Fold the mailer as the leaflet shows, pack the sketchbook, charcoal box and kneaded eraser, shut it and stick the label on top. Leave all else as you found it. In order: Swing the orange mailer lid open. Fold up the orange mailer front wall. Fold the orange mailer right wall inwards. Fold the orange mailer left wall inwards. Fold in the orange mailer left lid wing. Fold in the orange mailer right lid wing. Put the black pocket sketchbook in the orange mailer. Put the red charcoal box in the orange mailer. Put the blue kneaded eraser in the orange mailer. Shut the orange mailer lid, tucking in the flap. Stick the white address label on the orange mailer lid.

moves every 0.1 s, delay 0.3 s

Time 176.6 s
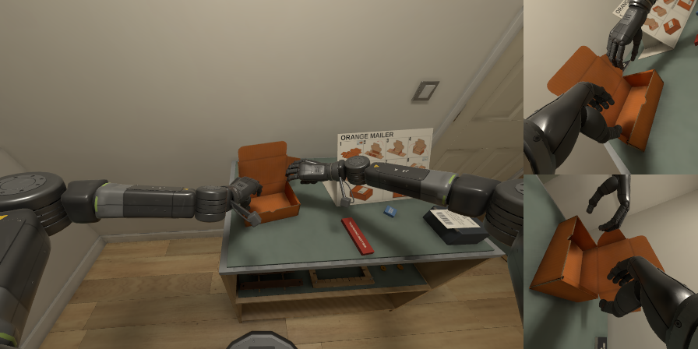C540 R535612378468575557408460501044t515517624i521576625m504576625r488577621l472579609e613558291 L494612352508594532446531422044t515483624i521423625m504424626r488423621l472421609e401556301 E500538

R508491504500512513500 L510503509501516510500
R507491504498513513500 L509505509501516510500e519477508
R508491505496513513500 L508506508501516510500
R507491505495513512500 L506507508501516511500
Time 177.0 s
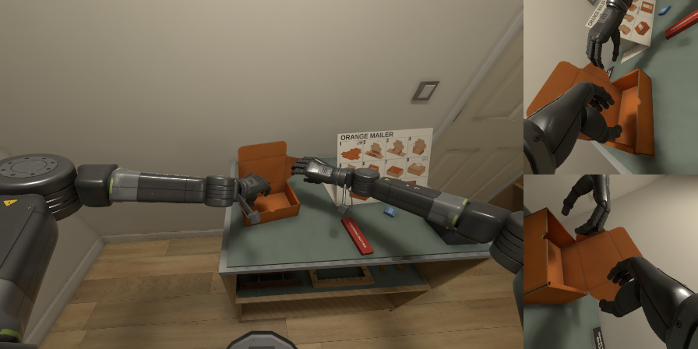C540 R539608380464567565420442516044t515517624i521576625m504576625r488577621l472579609e618569284 L499614356500595532424521439044t515483624i521423625m504424626r488423621l472421609e408549304 E500538

R507491506493513511500 L503509508501516511500
R506492507491512510500 L500510507501515510500
R505491509489511509500 L498513505501514509500e520491504
R504491509487510507500 L497523504501509506500e511511506
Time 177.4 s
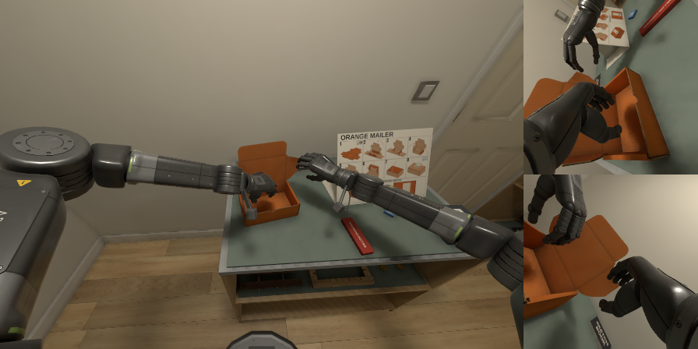C540 R542605382465566567435432533044t515517624i521576625m504576625r488577621l472579609e619575281 L502617360494594534410510457044t515483624i521423625m504424626r488423621l472421609e416541307 E500538

R505490509486510506500 L497534504500504502500e504527506
R504491510484509505500 L497539503e504533506
R504491511483508505500 L498536503
R504492511483506504500 L499527501
